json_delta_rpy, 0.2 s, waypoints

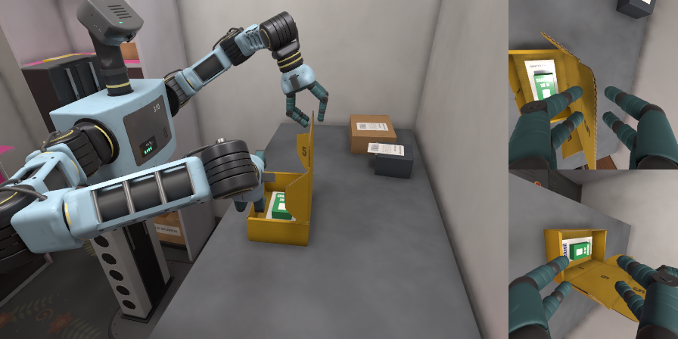R 466 -185 1007, -10 79 -60, -8 60 80, 58, tips 19 -37 131, 19 37 131, -19 37 131, -19 -37 131. L 565 53 1065, 38 1 -93, 93 2 38, 25, tips 19 21 131, 19 -21 131, -19 -21 131, -19 21 131. Base. Camera 621 -690 1342, -25 83 -50, 97 25 -7

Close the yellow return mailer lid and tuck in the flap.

{"right": {"position": {"x": 0.0, "y": 0.0, "z": 0.1}, "thumb": {"thumb_x": 0.0, "thumb_y": -0.5, "thumb_z": -0.3}, "index": {"index_x": 0.0, "index_y": 0.1, "index_z": -0.1}, "middle": {"middle_x": 0.0, "middle_y": 0.9, "middle_z": 0.0}, "ring": {"ring_x": 0.0, "ring_y": -0.8, "ring_z": -0.2}}, "left": {"position": {"x": -1.9, "y": -0.5, "z": 0.4}, "rotation": {"roll": 0.1, "pitch": 0.1, "yaw": 0.5}, "grip": 0.13, "thumb": {"thumb_x": 0.0, "thumb_y": -5.3, "thumb_z": 0.0}, "index": {"index_x": 0.0, "index_y": 5.9, "index_z": -1.0}, "middle": {"middle_x": 0.0, "middle_y": 3.9, "middle_z": 0.0}, "ring": {"ring_x": 0.0, "ring_y": -3.5, "ring_z": 0.0}}}
